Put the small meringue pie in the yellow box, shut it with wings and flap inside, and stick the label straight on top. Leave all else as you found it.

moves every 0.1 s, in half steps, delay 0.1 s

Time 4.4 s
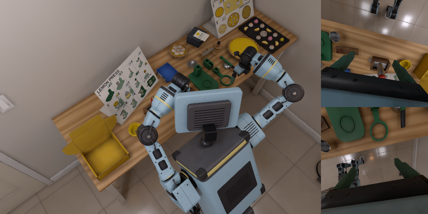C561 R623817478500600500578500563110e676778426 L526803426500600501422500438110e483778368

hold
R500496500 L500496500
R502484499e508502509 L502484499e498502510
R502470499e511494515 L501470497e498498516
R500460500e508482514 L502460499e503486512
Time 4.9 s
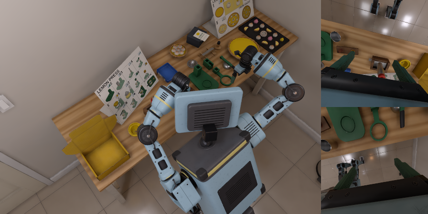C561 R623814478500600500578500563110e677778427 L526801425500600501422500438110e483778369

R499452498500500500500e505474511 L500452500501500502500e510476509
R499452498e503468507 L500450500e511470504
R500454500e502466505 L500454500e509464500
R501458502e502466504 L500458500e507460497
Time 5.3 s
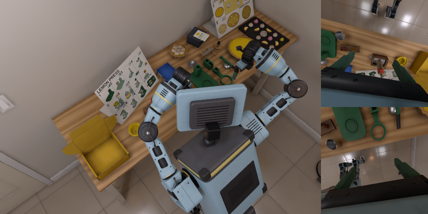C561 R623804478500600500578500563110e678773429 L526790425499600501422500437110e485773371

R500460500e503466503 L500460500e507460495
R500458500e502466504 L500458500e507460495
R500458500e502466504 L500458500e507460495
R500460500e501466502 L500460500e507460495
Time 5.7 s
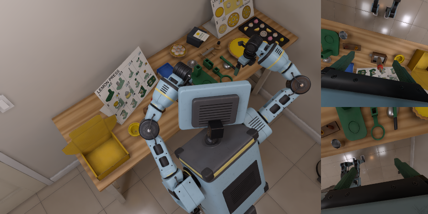C561 R623794478500600500578500563110e678765430 L526781425499600501422500438110e487764370

R500464500e503466501 L500464500e505462496
R500462500e502466504 L500464500e505462496
R498464501e502466504 L499464503e505462496
R498472501e502468505 L499472503e501466497
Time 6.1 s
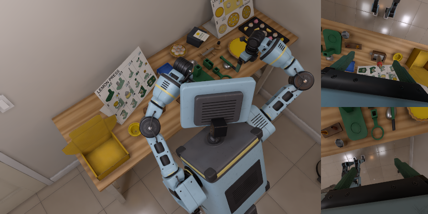C561 R623786478500600500578500563110e678757431 L526772425499600501422500438110e488756369

R499486503e505480507 L499486503499500498500e497478497
Re502496505
L498502501
hold
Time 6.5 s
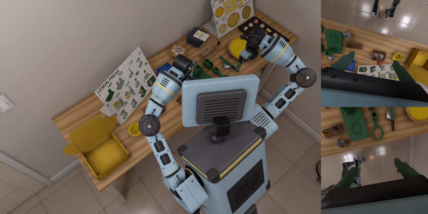C561 R623784479500600500578500563110e679753432 L526770426500600501422500438110e488751369

hold
hold
hold
R501502502
R505504502
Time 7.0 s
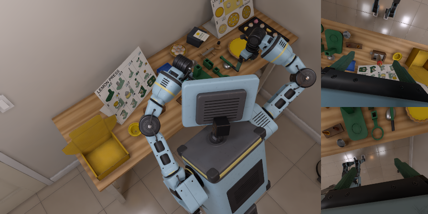C561 R623783479500600500578500563110e679753432 L526770426500600501422500438110e488751369

R510508502501500502500
R512514503502500505500
R513518505502500505500e519524498
R514522507502500505500e518524496
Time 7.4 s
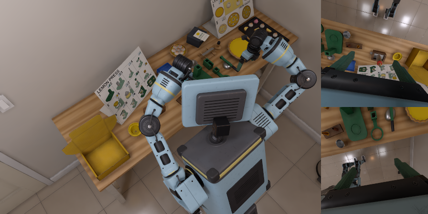C561 R625786479497600501578501563110e681756432 L526770426500600501422501438110e488751369

R512526508503498507500e521534497
R510532509502498510500e521542502
R506534508502496510500
R500538509504494509500
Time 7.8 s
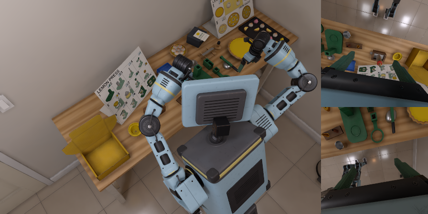C561 R627792481491600503577505564110e685764432 L526770426500600501422501438110e488751369

R491540510506492508500
R482540510506488508500e509556516
R473540508507486510500e503562523
R464540507507484510500e498560525
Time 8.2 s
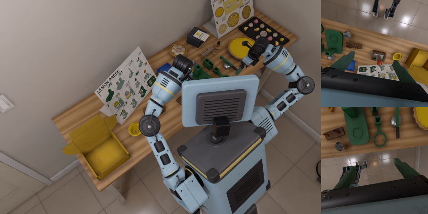C561 R625801483484598506571507570110e688775434 L526770425500600501422501438110e488751369

R453534508508482509500e492554527
R443530505510480509500e484550533
R435522502513478510500e478544538
R428516501515476509500
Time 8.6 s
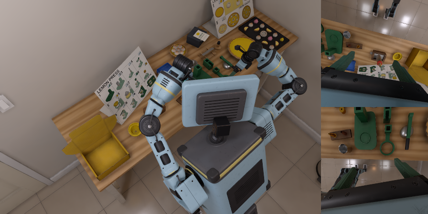C561 R614808484475596510560507580110e686787440 L526770426500600501422500438110e488751368

R425510498516474506500
R423504494518474505500e462524538 Le500500500
R422496491519474505500e464510538
R420490487521474504500e460502537
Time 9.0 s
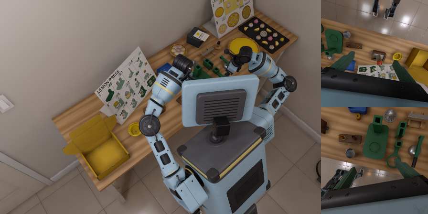C561 R597810484468593516544499590110e679795449 L526770426500600501422500438110e488751369

R426488485521474502500e456500535
R431484482519476503500e457496532
R435484481519478503500e464492527
R444484481521480502500e464490522
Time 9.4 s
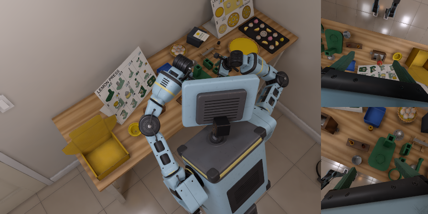C561 R581807480463590524526485595110e669795457 L526770426500600501422500438110e488751369

R451480482518482501500e471486519
R457484482515484500500e474484516
R464486483515486500500e475486513
R470488487511488500500e481488511
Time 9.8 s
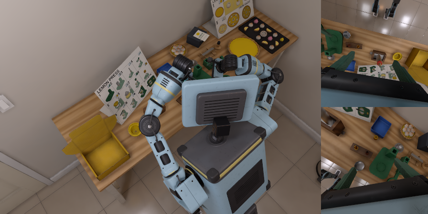C561 R571804476459586531513472595110e662792461 L526770426500600501422500438110e488751369

R479490492509492500500e484490507
R486494493506494499500e493494505
R494496496
hold
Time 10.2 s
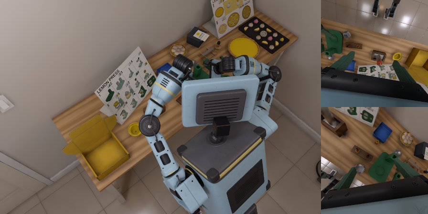C561 R567802474458584533507467594110e658790463 L526770426500600501422500438110e488751369

R500500500
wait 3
B503497499
B508492497
B513486495
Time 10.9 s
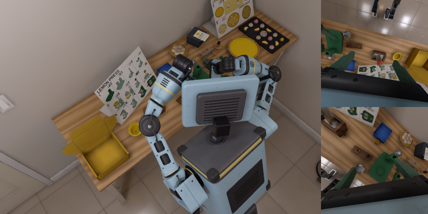C561 R567801474458584533508467594110e658790463 L526770426500600501422501438110e488751369

B517482493
B520478491
B524474490
B527470489
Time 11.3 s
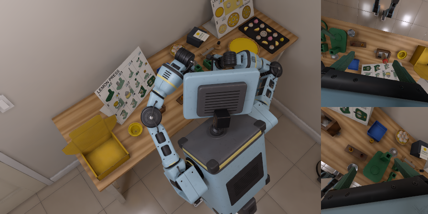C561 R571802485459584534510467594110e662790472 L530770437500600501421501439110e490751381

B530467488
B532465487
B533464486
B534464486
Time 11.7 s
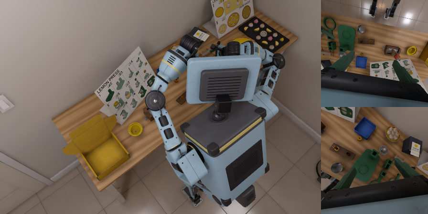C561 R580802504460584536513467593110e670790488 L536770458500600501418501442110e495751404

B534463486
B533463486
B532465486
B531467487
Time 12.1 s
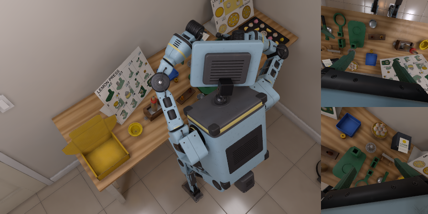C561 R590802526462584537517467593110e680790506 L545770482500600501416500446110e501751429

B528470489
B525473490
B522476491
B518480492
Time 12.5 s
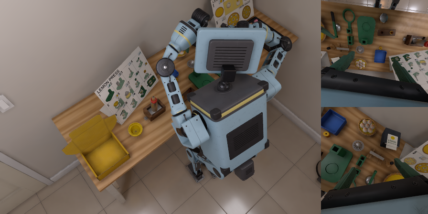C561 R601802546463584539521467592110e691790523 L554770504500600501414500449110e509751454

B514485494
B509491496
B504496498
hold
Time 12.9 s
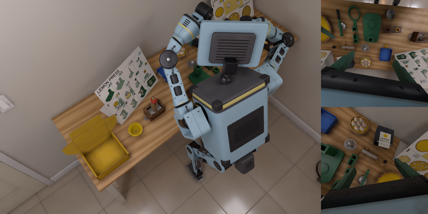C561 R605802553463584539522467592110e694790528 L558770512500600501413500450110e511751461

hold
hold
hold
R495502502499498498500 L498506505500496500500
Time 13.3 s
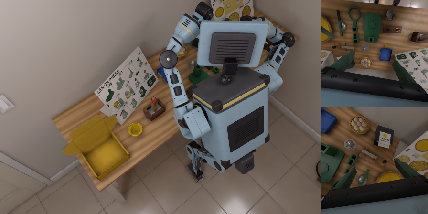C561 R605801553464584539522467592110e694790528 L558770511500600501413500451110e511751461

R470512511496486495500 L484530522498474495500e488502497
R443524520492474491500 L468556540498448490500e472514497
R430530529488470488500 L460568553499436487500e467530504
R430528529488468488500 L461570554498436486500e469536509
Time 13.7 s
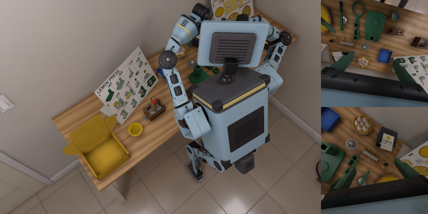C561 R599804555463587533511469594110e688790532 L555776516503600500425503434110e508753461

R433526527491468489500 L462568552496436486500
R432528525491468489500 L463568551497436488500
R432528525491468489500 L462568554499436487500
R431528528491468489500 L459570555499436487500
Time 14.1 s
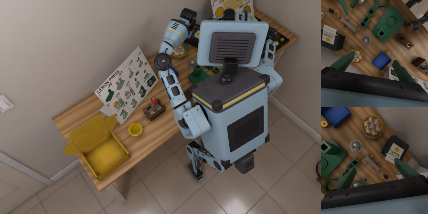C561 R584810561466593516485478596110e671791539 L546791528513599502465507406110e502761463

R424532531490466487500 L459572555499434487500
R419536534488464488500 L457576561499432487500
R423538534488464488500 L455578561498432486500
R429538533491468489500 L455580561497434488500
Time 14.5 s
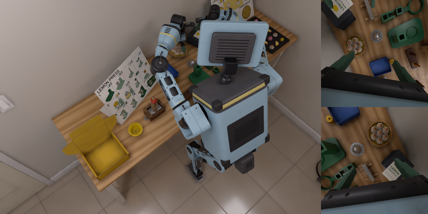C561 R565818569474597497455491589110e643792543 L536809542521597510522505403110e498773466

R441536530493474490500 L459574555498444490500
R451536528495480493500 L466566548500456491500
R463536525498488496500 L473558538500470496500
R471538524501494497500 L479554531499484498500
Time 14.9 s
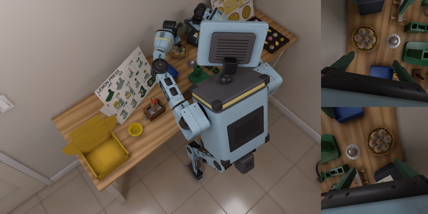C561 R554825574482597487440499580110e626792540 L527823553524596517556501417110e499780468

R477550528501498497500 L479556531502492499500
R478558529 L478560529
R485540520 L484540518
hold
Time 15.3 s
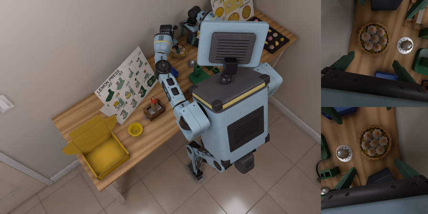C561 R548836580484598486437501578110e613794535 L522836560524595519563500422110e504788472

L500498500
R501498502
R499500503
hold
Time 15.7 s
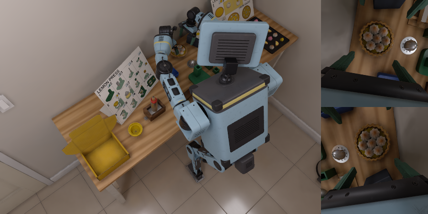C561 R548837581484598487438500578110e611794535 L522837560523595519563500422110e505789473

R500502500 L500504500
R499524498 L503522501
R496548500 L503544503
R496556500 L502554504497500499500
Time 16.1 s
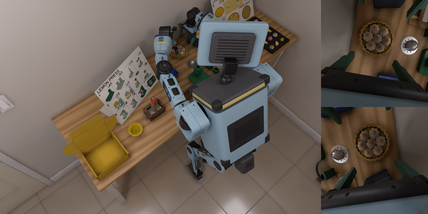C561 R547841581484598487438500578110e611797535 L522841560523595519563500422110e505792473

R496550500 L500550504
R497544499 L501542502
R497538497501498502497 L503536501501502502497
R497532497 L503532501
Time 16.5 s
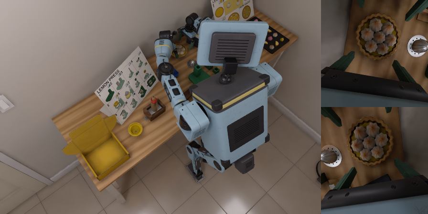C561 R547851581484598487438500578110e610801534 L522850561524595518563499422110e508796474

R497526499500500500492 L503526503500500500495
R495518498 L503518503
R496510495e497498499 L503510503
Re501496502 L503504503
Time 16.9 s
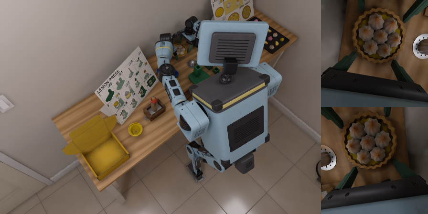C561 R546857580483598487437500578102e610804534 L523856562524595518562499422102e509799475

R500500500
hold
R498500501500500500486 L500500500500500500486
hold
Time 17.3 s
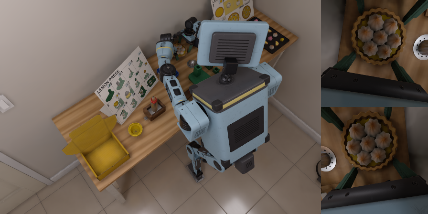C561 R545857580483598487437500578102e610804534 L523856562524595518562500422102e511800475

hold
hold
R500500500500500500487 L500500500500500500487
hold
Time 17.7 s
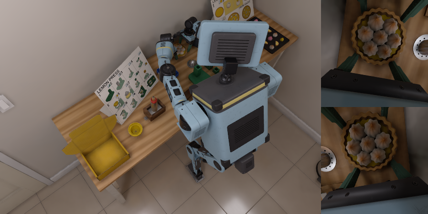C561 R545857580483598487437500578088e610803534 L523856562524595518562500422088e511800475

R497500497
hold
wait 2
R497484497 L505484502
R497466497 L505466502
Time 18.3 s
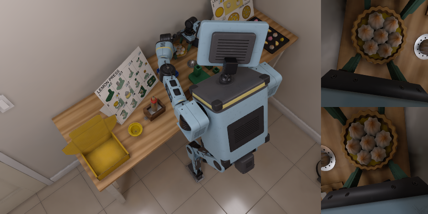C561 R546857580484598487437500578076e610803534 L523856562523596518562499422076e510800475

R496446495 L505444502
R497432493 L506432499
R502420486 L510420493
R509414476498502501500e540466515 L518414486501502497500
